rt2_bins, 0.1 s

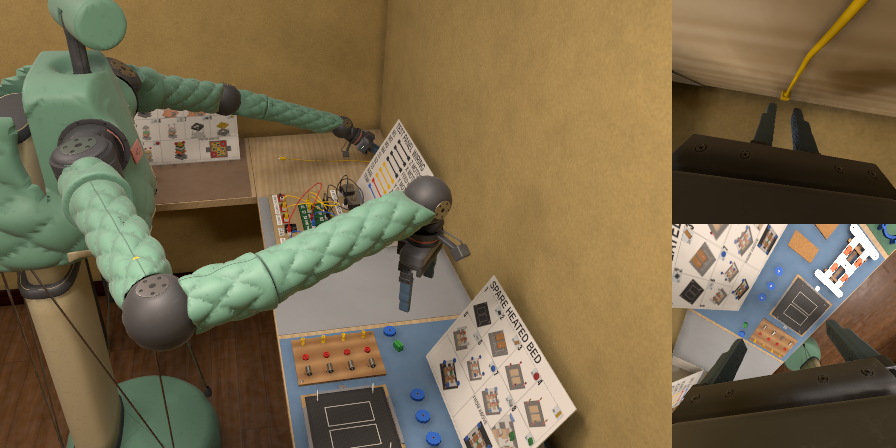R 730 -595 434, 0 0 -100, -65 -76 0, 110. L 1011 690 34, 80 -17 -57, 21 98 0, 22. Base. Camera 378 -1513 1246, 16 81 -56, 98 -19 2

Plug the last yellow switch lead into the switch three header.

0 128 128 128 128 128 128 0 130 127 123 129 130 129 205 128 128 128
